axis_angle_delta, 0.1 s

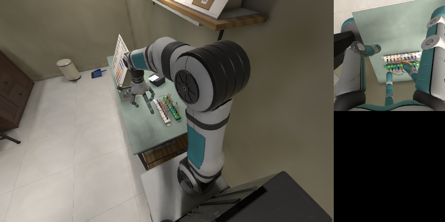R 519 73 260, 1 0 -100, 45 -89 0, 74, tips 0 -45 147, 111 -36 131, 27 37 146, -26 36 147, -112 -37 130. Base. Head -25 51. Camera 10 155 780, 57 -27 -78, -42 -91 0

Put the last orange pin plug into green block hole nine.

position: -0.5 0.4 0.8; rotation: 0.47 0.88 0.10 0.2; gripper: 7.4; thumb: 0.0 0.0 0.0; index: 0.1 -0.1 -0.1; middle: 0.0 0.0 0.0; ring: 0.0 0.0 0.0; little: 0.0 0.0 0.0
base: 0.0 0.0 0.0
